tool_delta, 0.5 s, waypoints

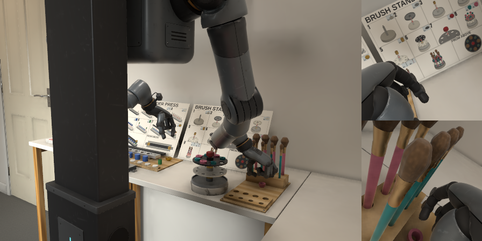R 314 407 1107, 8 98 16, 91 -1 -42, 18, tips 17 22 107, 26 70 109, 6 44 75, -13 40 66. L -52 274 1247, 20 97 -16, -54 -2 -84, 20, tips 17 -21 123, 26 -71 124, 6 -44 75, -13 -40 67. Base. Camera 1250, 0 17 99, 100 -1 0

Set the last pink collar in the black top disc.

R493507530500500500494t500505500i500495500m500500500r500500500 L500500500t500501500i500501500m500500499r500500500 B500500500
